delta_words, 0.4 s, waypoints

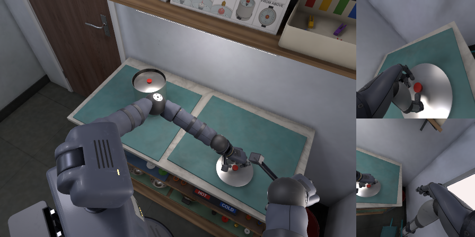R 301 678 235, 0 100 0, 86 0 52, 96, tips 15 -12 123, 21 106 124, 4 106 125, -13 107 122, -28 104 102. L 279 1077 512, 0 100 0, -100 0 0, 23, tips 16 -21 107, 17 -73 108, 6 -44 75, -10 -40 66, -21 -39 60. Base. Camera 1113, 1 80 59, 100 -1 0

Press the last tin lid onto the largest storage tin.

R right 0 L down 14 away 2 tipaway 0 close 7t501495500i500505500m500500499r500500500l501500500 B500500500
